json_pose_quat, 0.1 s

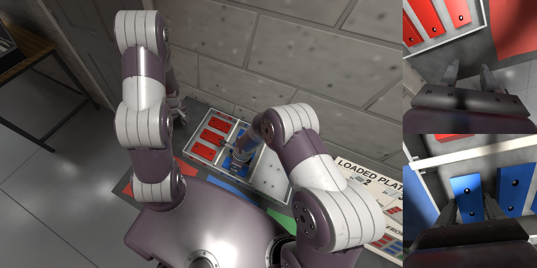R 330 33 32, 0 0 -100, 100 1 0, 63. L 340 343 145, 1 0 -100, -86 50 -1, 50. Base. Camera 1 34 819, 45 24 -86, 48 -88 0
{"right": {"position": [0.330, 0.033, 0.032], "rotation": [0.001, 0.705, 0.709, 0.002], "gripper": 0.063}, "left": {"position": [0.340, 0.343, 0.145], "rotation": [0.004, -0.498, 0.867, -0.002], "gripper": 0.050}, "base": [0.000, 0.000, 0.000]}

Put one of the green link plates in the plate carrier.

{"right": {"position": [0.330, 0.033, 0.035]}}
